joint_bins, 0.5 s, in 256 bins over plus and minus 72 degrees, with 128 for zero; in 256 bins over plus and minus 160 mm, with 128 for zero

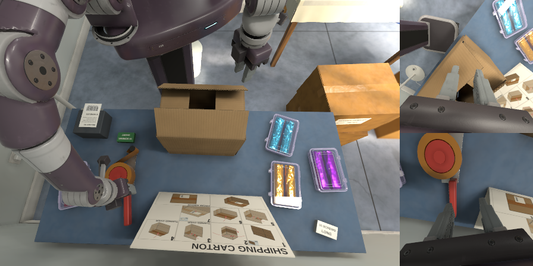R joints 31 56 23 75 1 26 -26, 436 -414 163, -1 2 -100, 12 99 2, 48. L joints -22 6 27 120 0 27 -68, 328 80 358, 1 0 -100, 100 0 1, 30. Torso joints 912. Base. Camera 587 -195 825, -31 15 -94, 48 88 -2

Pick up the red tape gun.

137 135 128 122 127 126 139 133 128 128 128 128 128 128 128 81 128 128 128 128
